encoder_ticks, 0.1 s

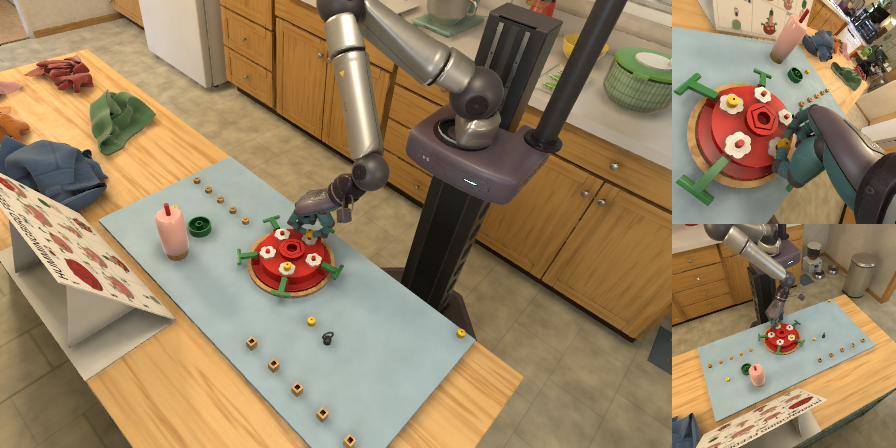R joints 60 65 55 126 -120 73 138, 424 -147 68, 0 0 -100, 45 -89 0, 5, tips 19 32 106, 18 60 108, 6 45 62, -10 43 56, -22 42 51. Torso joints 796. Base. Camera 987 322 843, -58 -41 -71, -64 76 9
2728,2791,2679,3487,681,2878,3619,5,19,32,106,18,60,108,6,45,62,-10,43,56,-22,42,51,796,0,0,2048

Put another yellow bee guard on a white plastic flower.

2714,2796,2668,3490,664,2897,3638,0,19,37,104,20,53,105,6,45,62,-10,44,56,-21,41,51,796,0,0,2048
